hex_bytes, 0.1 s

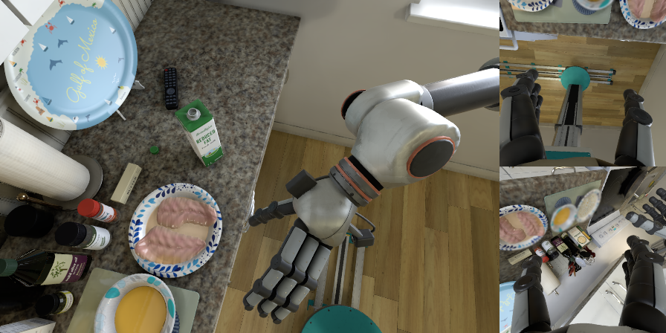R 11 373 15, -69 53 -50, 8 -63 -78, 126, tips 0 -75 145, 23 74 147, 0 74 147, -23 74 147. L -30 372 -204, 0 100 0, 27 0 96, 126, tips 0 76 145, 23 -74 147, 0 -74 147, -23 -74 147. Camera 712, -1 93 37, 100 2 0

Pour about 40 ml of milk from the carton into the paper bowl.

6FB74E8607D565B7F3000800800800800800800800800800800800800800800800800800800000800800800800800800800800800800800800
